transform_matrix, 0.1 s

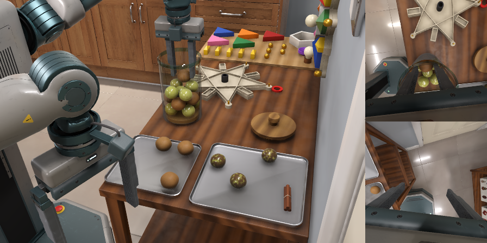R 605 -220 166, 0 0 -100, -27 -96 0, 128. L 469 366 141, -1 7 -100, 99 14 0, 48. Base. Camera 925 -511 636, -39 73 -56, 90 44 -5
right matrix: 0.962 -0.274 -0.001 0.605 -0.274 -0.962 -0.003 -0.220 0.000 0.003 -1.000 0.166; gripper: 0.128
left matrix: -0.143 0.990 -0.011 0.469 0.987 0.143 0.067 0.366 0.068 -0.001 -0.998 0.141; gripper: 0.048
base: 0.000 0.000 0.000

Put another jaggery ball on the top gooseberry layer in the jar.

right matrix: 0.962 -0.274 0.000 0.605 -0.274 -0.962 -0.002 -0.220 0.000 0.002 -1.000 0.166
left matrix: -0.143 0.990 -0.006 0.470 0.987 0.143 0.069 0.362 0.069 0.003 -0.998 0.184
